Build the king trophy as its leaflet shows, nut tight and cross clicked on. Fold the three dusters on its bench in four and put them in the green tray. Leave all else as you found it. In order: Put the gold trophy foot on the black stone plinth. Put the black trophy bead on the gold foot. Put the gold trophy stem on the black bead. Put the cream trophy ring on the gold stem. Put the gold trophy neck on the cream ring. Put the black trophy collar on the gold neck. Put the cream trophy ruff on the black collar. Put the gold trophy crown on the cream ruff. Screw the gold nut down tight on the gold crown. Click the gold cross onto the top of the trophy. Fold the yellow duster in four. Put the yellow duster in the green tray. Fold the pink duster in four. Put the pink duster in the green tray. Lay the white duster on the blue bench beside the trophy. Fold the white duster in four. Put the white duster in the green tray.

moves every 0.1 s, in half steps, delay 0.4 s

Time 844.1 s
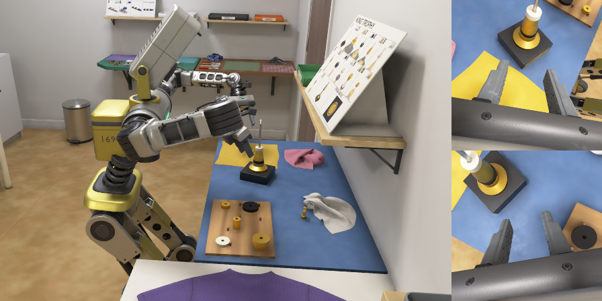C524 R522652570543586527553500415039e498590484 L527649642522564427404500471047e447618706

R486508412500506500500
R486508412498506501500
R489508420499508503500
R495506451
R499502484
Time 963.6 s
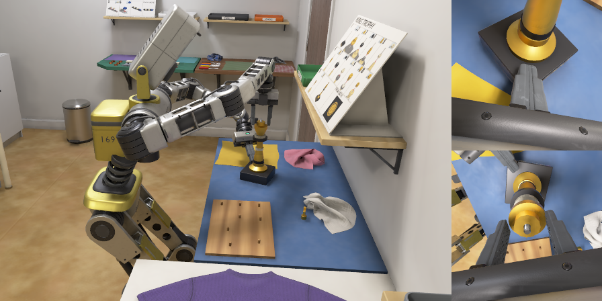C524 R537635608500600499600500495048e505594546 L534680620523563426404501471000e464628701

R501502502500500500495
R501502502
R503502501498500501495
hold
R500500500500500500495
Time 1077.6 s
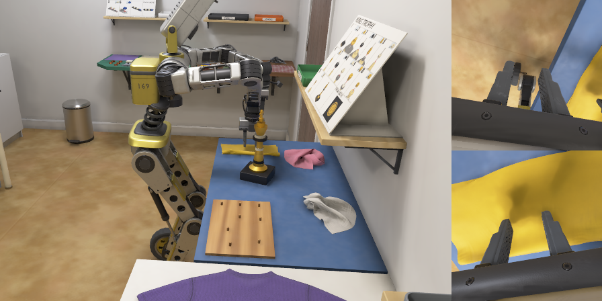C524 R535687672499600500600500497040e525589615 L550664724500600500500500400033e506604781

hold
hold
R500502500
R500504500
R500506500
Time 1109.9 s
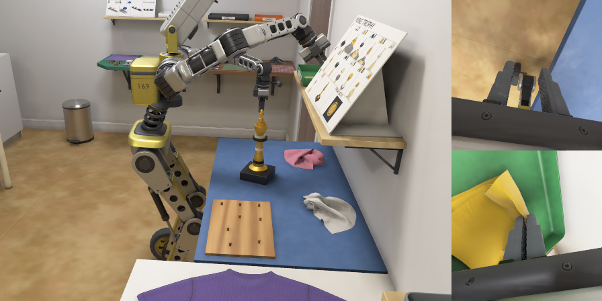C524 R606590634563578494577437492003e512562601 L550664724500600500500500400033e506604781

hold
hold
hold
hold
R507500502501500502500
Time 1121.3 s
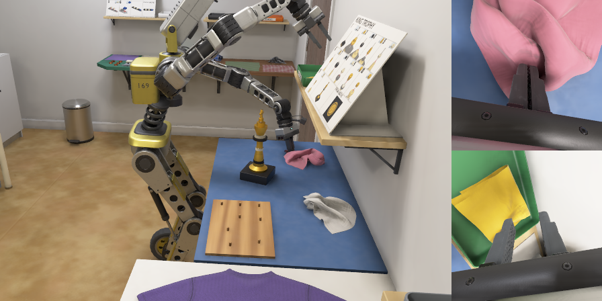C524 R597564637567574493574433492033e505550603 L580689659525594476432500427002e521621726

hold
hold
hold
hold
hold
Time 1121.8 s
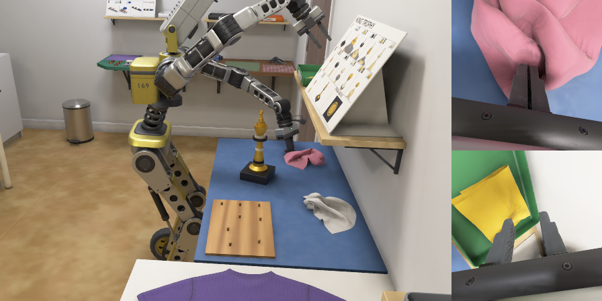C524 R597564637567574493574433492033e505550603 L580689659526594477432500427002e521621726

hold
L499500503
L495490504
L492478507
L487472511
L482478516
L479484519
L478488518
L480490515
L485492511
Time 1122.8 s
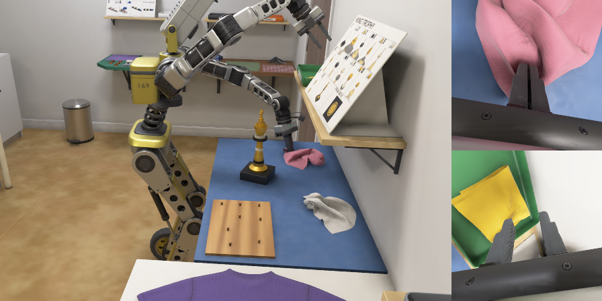C524 R597564637567574493574433492033e505550603 L578684662526594477432501427002e522618732

L490494509
hold
L499500503
hold
hold
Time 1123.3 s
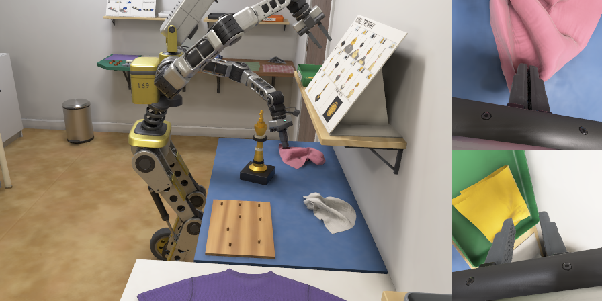C524 R597564637567574493574433492033e505550603 L573682665526594477432501427002e522617739

hold
L489500506
L477500512
L467502521
L460502526
L456502527499500503500
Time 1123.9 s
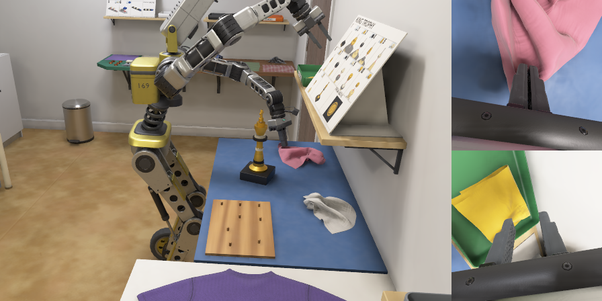C524 R597564637567574493574433492033e505550603 L572682666525594477432500427002e522617740

L456502527
L456504527
L456504527
L456502527
L456502527
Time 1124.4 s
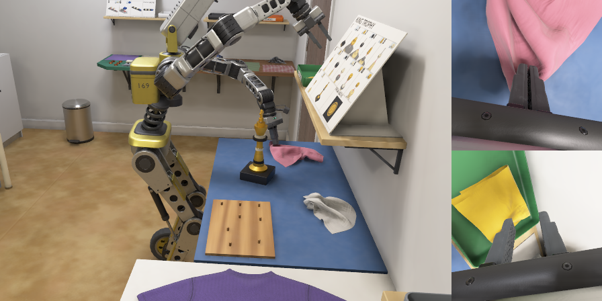C524 R597564637567574493574433492033e505550603 L560682674525594476432500427002e520616751

L456504527
L454504527
L454502527
L456502525
L461502523
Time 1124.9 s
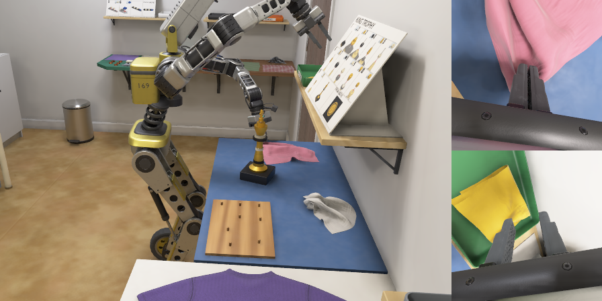C524 R597564637567574493574433492033e505550603 L549683680525594476432500427002e516617762

L467502521
L474502517
L481502513
L489502506
hold
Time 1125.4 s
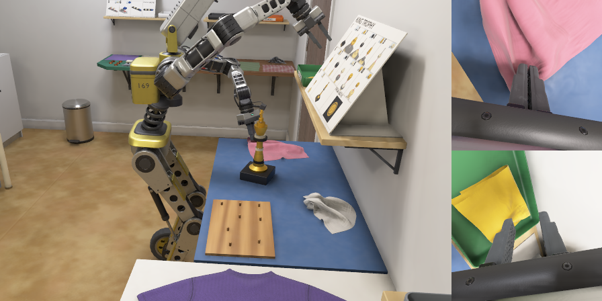C524 R597564637567574493574433492033e505550603 L537683688525594476432500427002e512617770

hold
hold
R478508503502502506500 L492500502
R454518509504506513500 L481500506e498494507
R428524513506508519500 L471500509
R413530516508508525500 L466498511
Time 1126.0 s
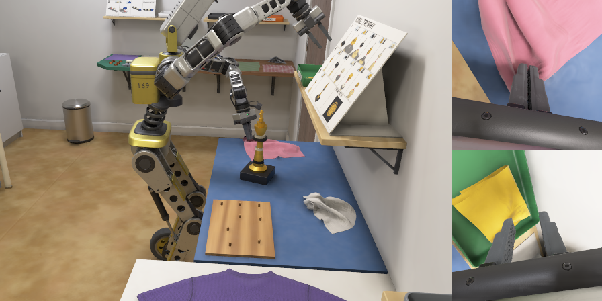C524 R596565637566575493574434492033e505550603 L535684689525594476432499427002e510618772

R406532516509510527500 L463500514
R404534516507510527500 L464500514
R405538518507510527500 L466500511
R407540518509510527500e482496478 L471500509
R413546516509510527500e484498478 L477500507
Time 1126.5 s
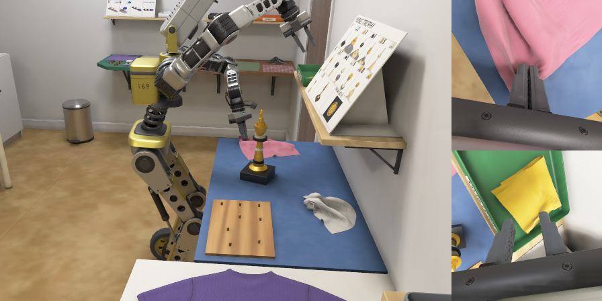C524 R578571640552585493584448483033e500548597 L527683691525594476432500427002e508618775

R417556516506510525500 L483500506
R425566516505510522500
R435572515506510519500 L499502503
R447580513506510517500
R456586512504510513500e506516485
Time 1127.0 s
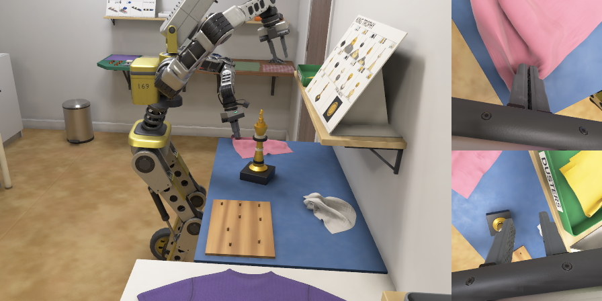C524 R553584645530595496591470472033e495548591 L520683694525594476432499427002e506619778

R466588511503508510500e509516489
R471588509502508508500e515518493
R475592508502508508500e520522496
R478592509502508508500e521522501
R480592509502506506500e523522505
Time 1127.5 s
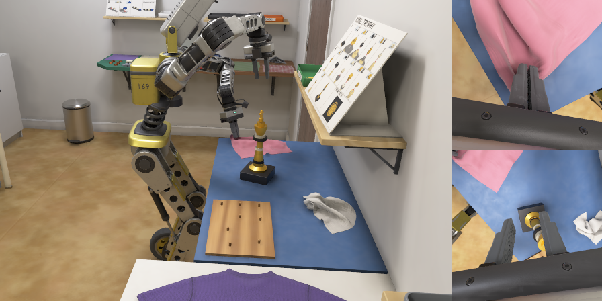C524 R539606649517599497591484463033e497552586 L520684694525594476432499427002e505619778

R478592509502506506500
R477592507502508506500
R477592507502508506500
R478590509502508506500
R478590509502508506500e533530523
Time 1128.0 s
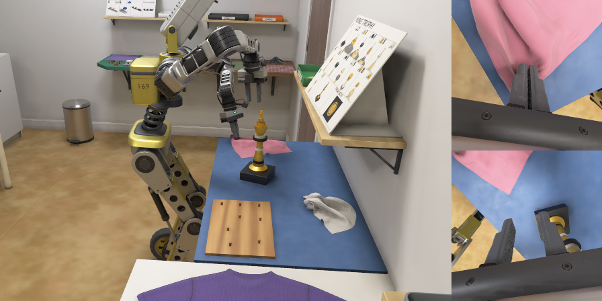C524 R533631651510599498589490456033e503558587 L520684694525594476432499427002e505619778

R480592509502506506500e531532526
R480590509502506506500e533540525
R479582507502506506500e531540524
R483570506501506504500e525536519
R487554504501506504500e520542508
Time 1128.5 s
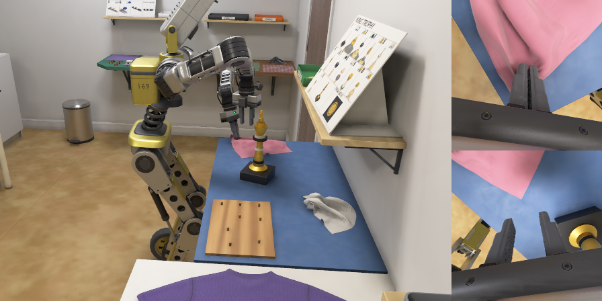C524 R527657653504600499586496450033e512567592 L520684694525594476432499427002e505619778

R491538505e514542498
R496520501e507528496
R498506501
hold
hold
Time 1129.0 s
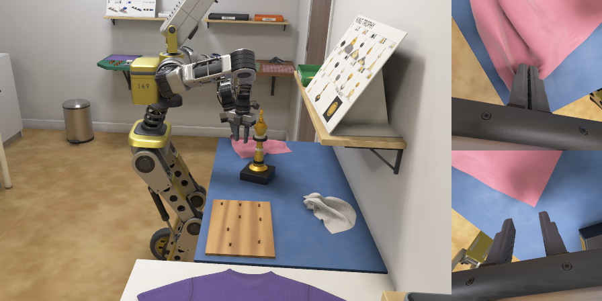C524 R523674655500600500584500445033e518578596 L520684694525594476432499427002e505619778

hold
Re499484511
Re497464524
Re495456535
Re495466529
hold
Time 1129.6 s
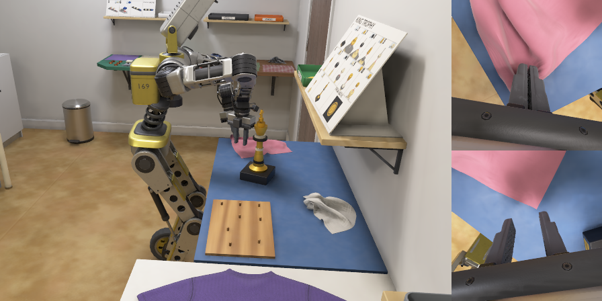C524 R522675655500600500584500445033e519578596 L520683694525594476432499427002e505619778

hold
hold
R505508503500498500500
R508518506500496500500e510524499
R513526506500494500500e514540498
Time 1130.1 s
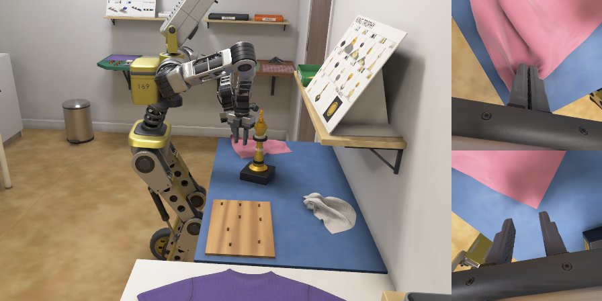C524 R522675655500600500584500445033e518572602 L520683694525594476432499427002e506619778

R516532510500492500500e515548495
R516534510500492500500e515554493
R513536508500494500500e512554492
R510534505500496500500e508548493
R506528504500496500500e505546488
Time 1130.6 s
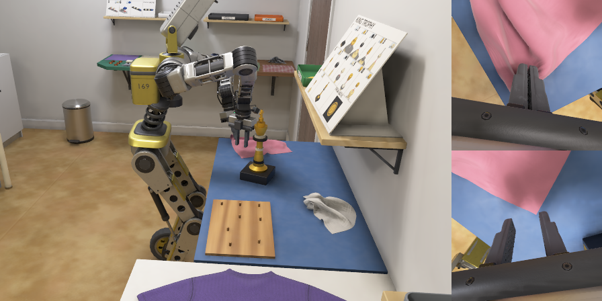C524 R524679656500600500586500449033e521579601 L520683694525594476432499427002e505619778

R503522501e502538487
R500518500e501524489
R500510500e500510494
hold
hold
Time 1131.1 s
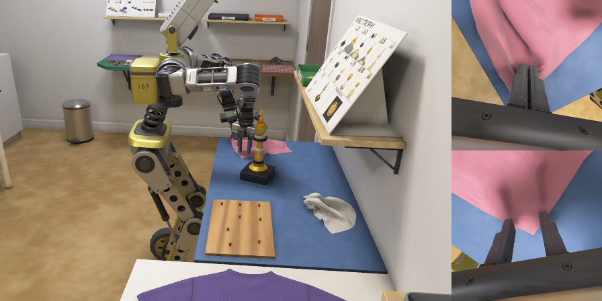C524 R527688658500600500588500453033e523592599 L520684694525594476432499427002e505619778

hold
hold
R500502500
hold
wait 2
R500502500
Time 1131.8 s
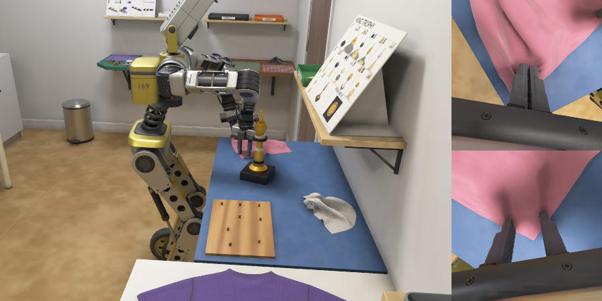C524 R527690658500600500588500453033e523594599 L520683694525594476432499427002e505619778

R500504500
R500506500
hold
R500506500
hold
R500506500500500500494
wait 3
R500504500500500500496
hold
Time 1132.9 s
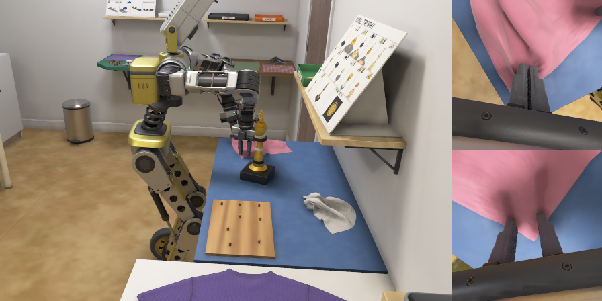C524 R527690658500600500588500453027e523594599 L520684694525594476432499427002e505619778

R500506500
hold
R499506498500500500496
hold
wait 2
R499506498500500500496
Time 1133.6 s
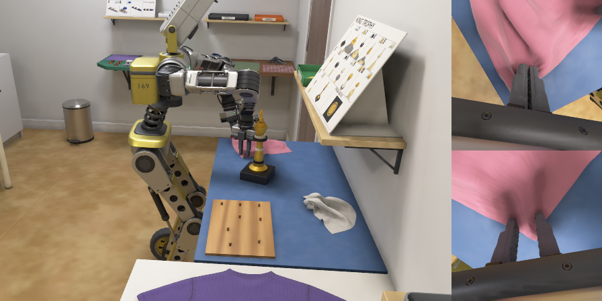C524 R527690658500600500588500453020e523594599 L520683694525594476432499427002e505619778

hold
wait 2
R499506498501500502495
hold
hold
R500506500498500501500
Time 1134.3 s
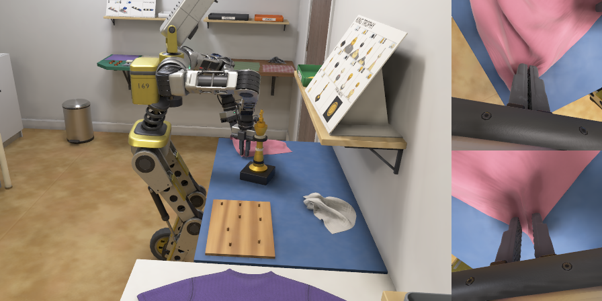C524 R527690658501600500588500453016e523594599 L520683694525594476432499427002e505619778

R499506498498500501497
R499506498500500500506
hold
hold
R499506498498500501497
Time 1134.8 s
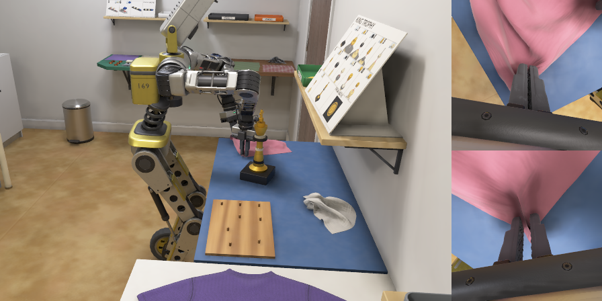C524 R527690658500600500588500453006e523594599 L520683694525594476432499427002e505619778

hold
R499508498
R499508498500500500504
R499506498500500500495
hold
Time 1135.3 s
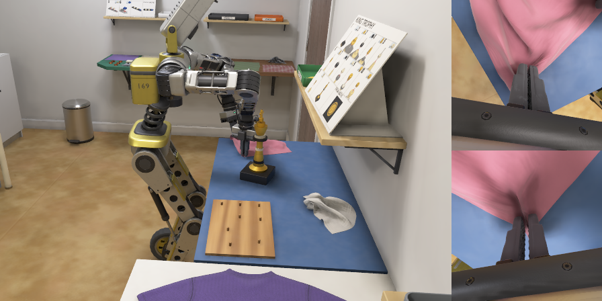C524 R527690658500600500588500453003e523594599 L520683694525594476432499427002e505619778

hold
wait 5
R497494499 L500488500
R497478497 L500474500
R497456497 L499460498
R495444497 L499450498
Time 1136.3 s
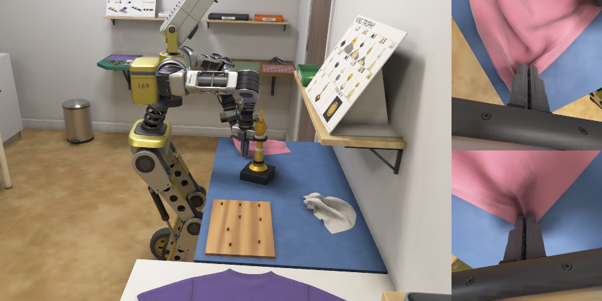C524 R527690658500600500588500453003e523594599 L520683694525594476432499427002e505619778

R495440497500502500500 L500446500502500499500
R492440496500504500500 L502446499e509464501
R492440494501506502500 L501448497e508466499
R494442494499508503500 L499448498e506466500
R494442496498508501500 L500448500
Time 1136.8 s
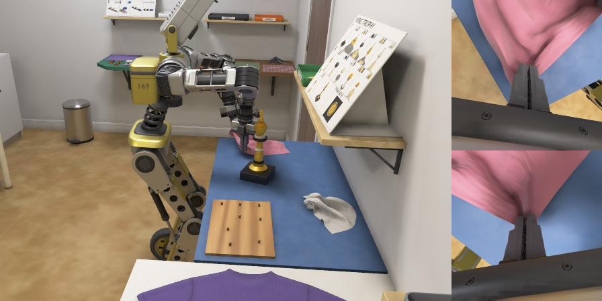C524 R526678657501600500588500452002e521587595 L520672694525594477432500427002e507613779

R494442494500508500500 L500446500
R493442492500508500500e480464483 L500446500
R493442492500510500500 L502448499
R493440492498510501500 L502448499
R493442492498508501500 L502448499
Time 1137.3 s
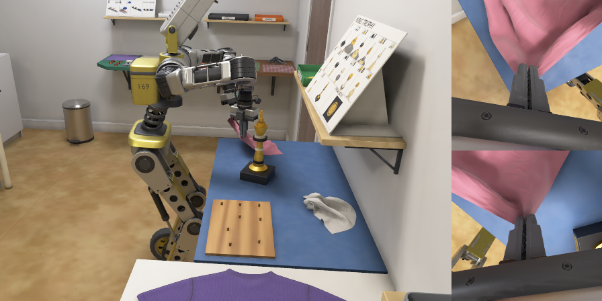C524 R524662656500600500584500446002e516578590 L520658694525594477432500427002e508604779

R493442492498508501500 L500448500
R493442492500510500500 L500446500
R493442492500510500500 L501446502
R493442492498510501500 L501448502
R493448492498508501500e479474494 L501454502
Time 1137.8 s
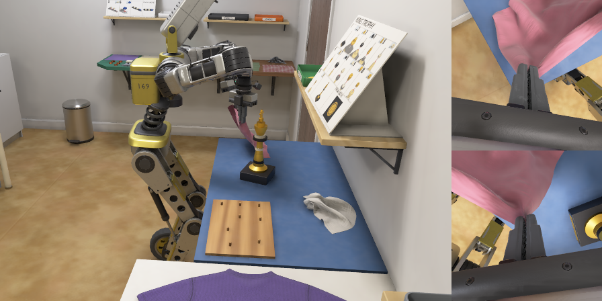C524 R523647654500600500580500440003e510570586 L520644693525594477432500427002e508596778

R495456491498506501500e481478494 L501460502
R496464493498506501500e486484496 L501468504
R498474494e491490497 L503478503
R500488494 L501490504
R501498496
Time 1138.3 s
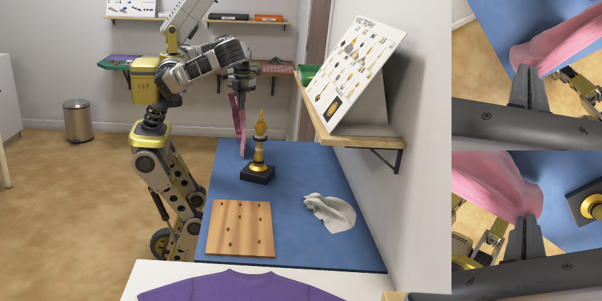C524 R520632653500600501575500433003e504564583 L520631693525594476431500427002e508589777

L501500504
hold
hold
hold
hold
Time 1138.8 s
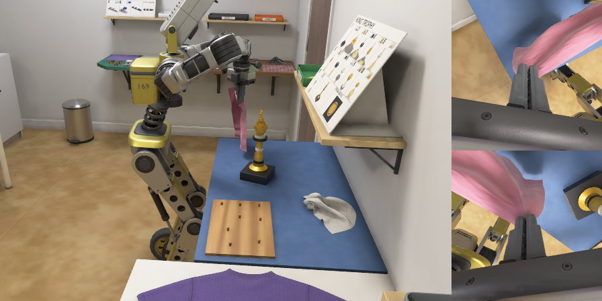C524 R520627652500600501573500432003e503562582 L520626693525594476431499427002e508587777

hold
hold
hold
hold
hold
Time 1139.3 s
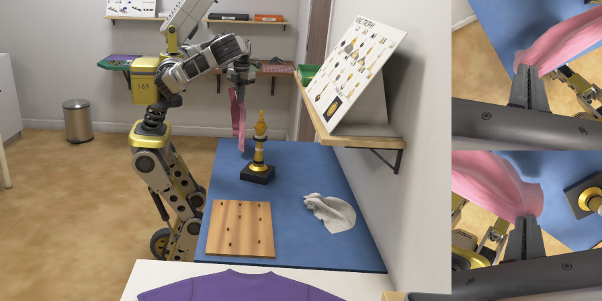C524 R520627652500600501573500432003e503562582 L520626693525594476431500427002e508587777

hold
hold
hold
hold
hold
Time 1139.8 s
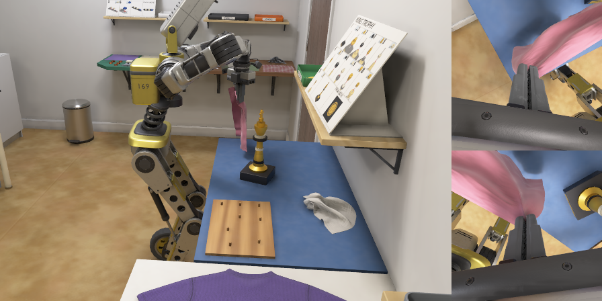C524 R520627652500600501573500432003e503562582 L520626693525594476431500427002e508587777

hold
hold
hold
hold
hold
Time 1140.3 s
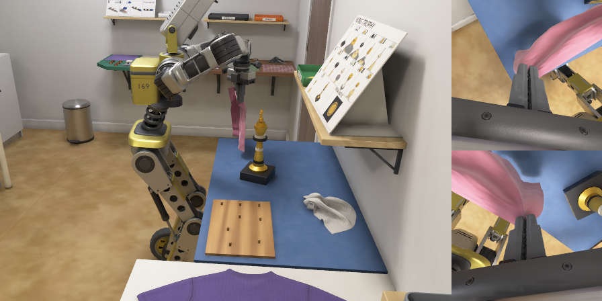C524 R520627652500600501573500432003e503562582 L520626693525594476431500427002e508587777

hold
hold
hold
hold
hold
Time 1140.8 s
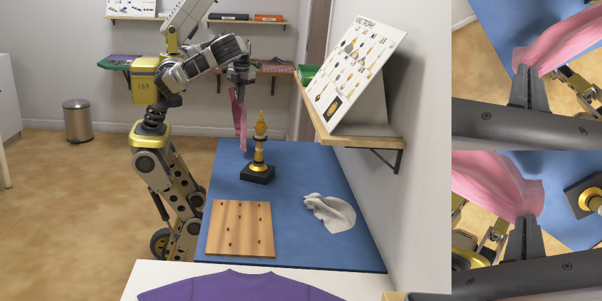C524 R520627652500600501573500432003e503562582 L520626693525594476431500427002e508587777

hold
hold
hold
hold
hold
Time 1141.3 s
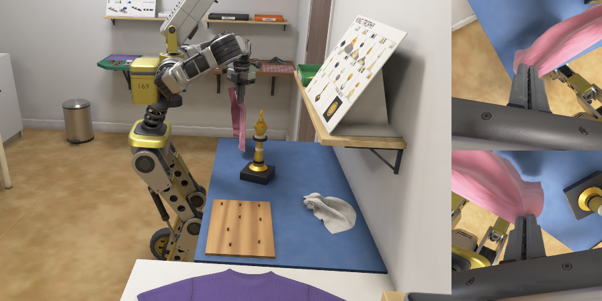C524 R520627652500600501573500432003e503562582 L520626693525594476431500427002e508587777

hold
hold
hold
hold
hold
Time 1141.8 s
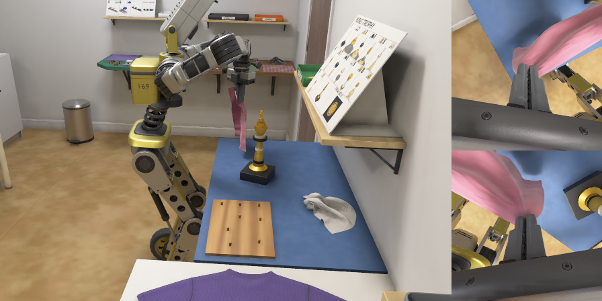C524 R520627652500600501573500432003e503562582 L520626693525594476431500427002e508587777

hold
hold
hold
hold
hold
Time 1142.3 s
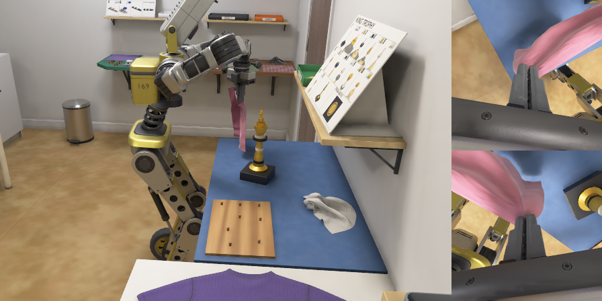C524 R520627652500600501573500432003e503562582 L520626693525594476431500427002e508587777

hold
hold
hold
R489508497 L489508504506500504500
R476512497 L475514502509500508500
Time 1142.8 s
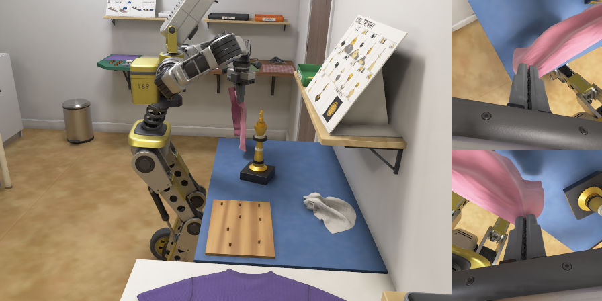C524 R520627652500600501573500432003e503562582 L520626693525594476431500427002e508587777

R463518497 L462520500512500511500e512488479
R455524498 L455526498515500514500
R460532500 L461538498516500516500
R475540500 L479546499514500512500
R503544501 L504546501509500510500
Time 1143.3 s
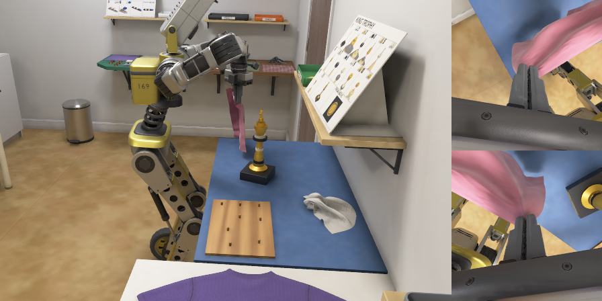C524 R515629652500600501573500432003e503562582 L515628692520596480431499427002e510586774

R526544502 L528542501506500504500
R542538501 L543534503
R548530499e514514510 L549530503
R549526501 L549528503
R551528502 L549528503
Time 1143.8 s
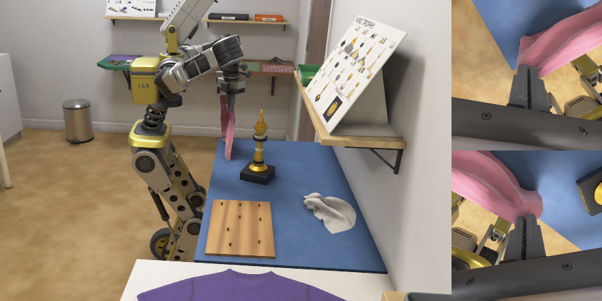C524 R512639653500600500573500432003e506565583 L513639692511599490431500427002e514590769

R551530500 L551528502
R549532501 L549530503
R549532501 L547532504
R547534502 L547534504
R546536500 L546536504
